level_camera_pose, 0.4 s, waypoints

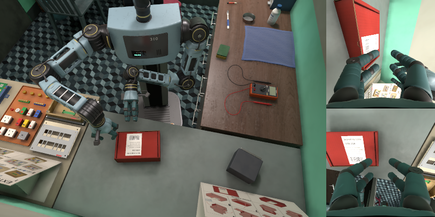R -274 850 332, 0 100 0, -100 0 -2, 35, tips 19 -25 131, 19 25 131, -19 25 131, -19 -26 131. L -177 882 423, 2 41 -91, 1 -91 -41, 24, tips 18 29 131, 19 -11 131, -19 -11 131, -19 30 132. Base. Camera 1834, -3 88 47, 100 3 0
R431712333500600500400500498035t500500500i500500500m500500500r500500500 L456720356502541409501409459024t500500500i500500500m500500500r500500500 B500500500

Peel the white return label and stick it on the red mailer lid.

done
